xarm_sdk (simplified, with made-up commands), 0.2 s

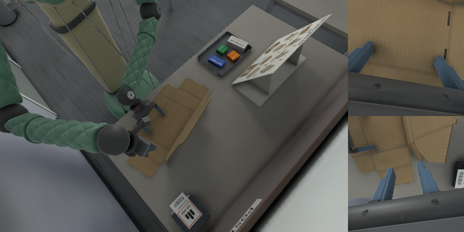R 715 -338 240, 10 27 -96, 99 6 12, 40. L 603 -212 19, 65 4 -76, 6 -100 0, 110. Base. Camera 941 -374 929, -29 25 -93, 80 59 -9
right.set_servo_cartesian([715.1, -337.8, 240.4, 172.7, -15.3, 95.5])
right.set_gripper_position(312)
left.set_servo_cartesian([602.7, -212.3, 18.6, -180.0, -40.7, 3.5])
left.set_gripper_position(850)
base.move(0.0, 0.0, 0.0)

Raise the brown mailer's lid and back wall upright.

right.set_servo_cartesian([691.8, -314.8, 206.3, 174.2, -17.5, 95.1])
left.set_servo_cartesian([589.4, -209.4, 29.2, -178.6, -38.6, -0.9])
left.set_gripper_position(539)
